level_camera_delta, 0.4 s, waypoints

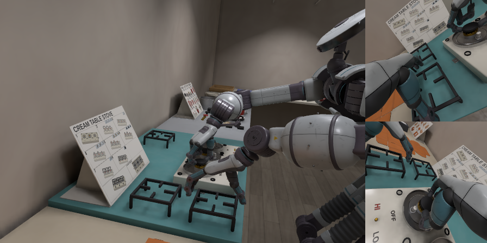R 107 455 1122, -2 100 -1, -81 -2 -59, 26, tips 23 27 134, 25 90 135, 9 56 79. L 147 464 859, -1 100 0, 97 1 -25, 119, tips 21 31 142, 30 -147 142, 6 -147 144. Base. Camera 532, 2 24 97, 100 -8 0

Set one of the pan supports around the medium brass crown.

R500508500500500500485t501509498i501490497m500499501 L500511500t500500500i500499500m500500500 B500500500
